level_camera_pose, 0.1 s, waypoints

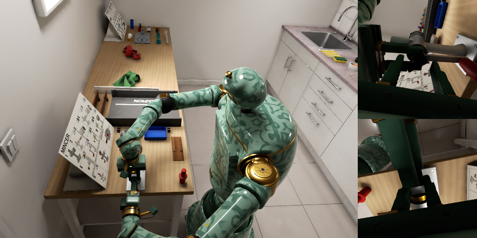R -120 869 617, 7 100 0, -99 7 -9, 24. L -118 871 588, -8 0 100, -9 100 -1, 50. Base. Camera 1811, 5 65 76, 100 -8 0
R470717404507600500401507491024 L471718397492500600491600499050 B500500500

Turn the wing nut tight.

R470717404507600500401507491000 L471718397492501600550587503050
